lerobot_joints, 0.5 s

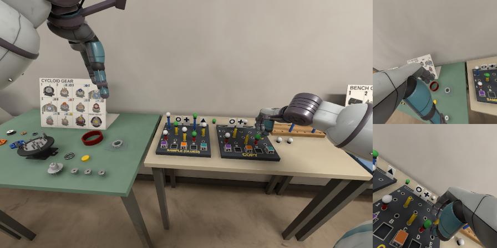R joints -31 69 61 125 42 -66 58, 534 -648 927, 13 -11 -99, 81 -56 17, 25, tips 21 35 153, 34 80 155, 9 81 154. L joints 118 19 -54 105 55 -115 65, 717 -41 1208, 0 0 -100, -100 0 0, 119, tips 22 14 152, 30 -130 154, 6 -130 154. Torso joints 383. Base. Camera 229 -44 1352, 71 -42 -56, -50 -86 0
{"right_j1.pos": -30.7, "right_j2.pos": 69.1, "right_j3.pos": 61.2, "right_j4.pos": 125.3, "right_j5.pos": 42.3, "right_j6.pos": -66.3, "right_j7.pos": 57.8, "right_grip.pos": 21, "right_thumb_x.pos": 20.8, "right_thumb_y.pos": 35.1, "right_thumb_z.pos": 152.7, "right_index_x.pos": 34.0, "right_index_y.pos": 80.4, "right_index_z.pos": 154.6, "right_middle_x.pos": 9.1, "right_middle_y.pos": 81.2, "right_middle_z.pos": 154.4, "left_j1.pos": 117.8, "left_j2.pos": 19.0, "left_j3.pos": -54.3, "left_j4.pos": 104.6, "left_j5.pos": 55.0, "left_j6.pos": -115.0, "left_j7.pos": 65.4, "left_grip.pos": 100, "left_thumb_x.pos": 21.5, "left_thumb_y.pos": 13.6, "left_thumb_z.pos": 151.9, "left_index_x.pos": 29.9, "left_index_y.pos": -129.7, "left_index_z.pos": 153.6, "left_middle_x.pos": 5.8, "left_middle_y.pos": -130.2, "left_middle_z.pos": 154.5, "t1.pos": 383.4, "forward.pos": 0.0, "left.pos": 0.0, "turn_left.pos": 0.0}

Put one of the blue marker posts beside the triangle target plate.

{"right_j1.pos": -30.6, "right_j2.pos": 65.1, "right_j3.pos": 69.4, "right_j4.pos": 113.2, "right_j5.pos": 55.1, "right_j6.pos": -63.4, "right_j7.pos": 38.1, "right_grip.pos": 6, "right_thumb_x.pos": 22.3, "right_thumb_y.pos": 49.6, "right_thumb_z.pos": 149.4, "right_index_x.pos": 32.7, "right_index_y.pos": 71.7, "right_index_z.pos": 152.5, "right_middle_x.pos": 8.6, "right_middle_y.pos": 72.6, "right_middle_z.pos": 151.7, "left_j1.pos": 117.7, "left_j2.pos": 19.0, "left_j3.pos": -54.4, "left_j4.pos": 104.6, "left_j5.pos": 55.0, "left_j6.pos": -114.9, "left_j7.pos": 65.4, "left_grip.pos": 100, "left_thumb_x.pos": 21.5, "left_thumb_y.pos": 13.6, "left_thumb_z.pos": 151.9, "left_index_x.pos": 29.9, "left_index_y.pos": -129.7, "left_index_z.pos": 153.6, "left_middle_x.pos": 5.8, "left_middle_y.pos": -130.2, "left_middle_z.pos": 154.5, "t1.pos": 383.5, "forward.pos": 0.0, "left.pos": 0.0, "turn_left.pos": 0.0}
